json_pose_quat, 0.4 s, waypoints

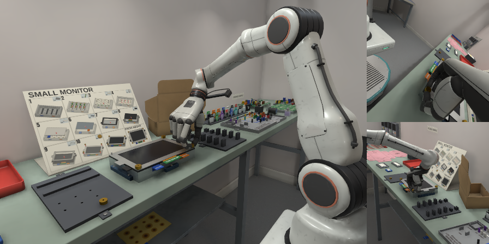R 520 -48 39, -1 5 -100, -16 99 5, 6, tips 24 46 154, 25 84 156, 9 62 105, -14 57 93, -30 56 84. Base. Camera 11 531 339, 66 -71 -25, -73 -68 -2
{"arm": {"position": [0.520, -0.048, 0.039], "rotation": [0.004, 0.079, -0.997, -0.024], "gripper": 0.006, "thumb": [0.024, 0.046, 0.154], "index": [0.025, 0.084, 0.156], "middle": [0.009, 0.062, 0.105], "ring": [-0.014, 0.057, 0.093], "little": [-0.030, 0.056, 0.084]}, "base": [0.000, 0.000, 0.000]}

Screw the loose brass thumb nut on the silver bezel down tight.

{"arm": {"position": [0.520, -0.050, 0.038], "rotation": [-0.003, -0.167, -0.986, -0.024], "gripper": 0.000, "thumb": [0.025, 0.050, 0.153], "index": [0.025, 0.081, 0.155], "middle": [0.009, 0.061, 0.096], "ring": [-0.014, 0.057, 0.086], "little": [-0.029, 0.057, 0.078]}}
